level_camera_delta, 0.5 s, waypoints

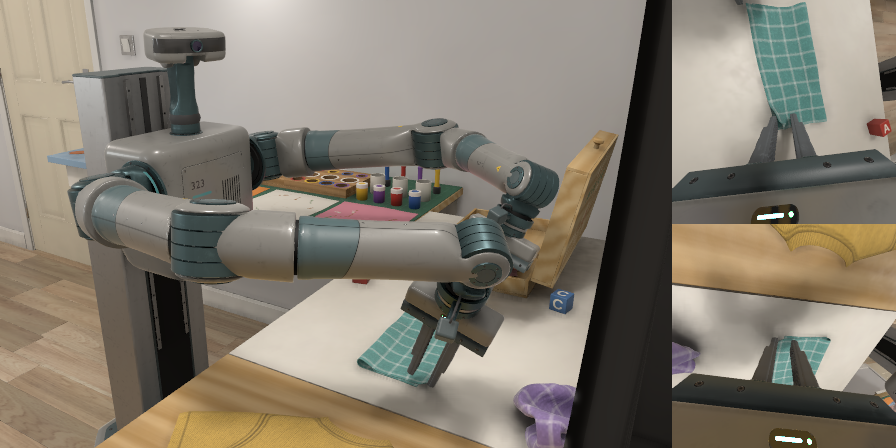R 132 517 778, -17 91 37, -83 -34 45, 24. L 232 515 981, -41 91 -2, -78 -34 52, 24. Base. Camera 549, 0 33 94, 100 1 0

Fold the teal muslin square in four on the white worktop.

R507489493492501493500 L513489494497499489500
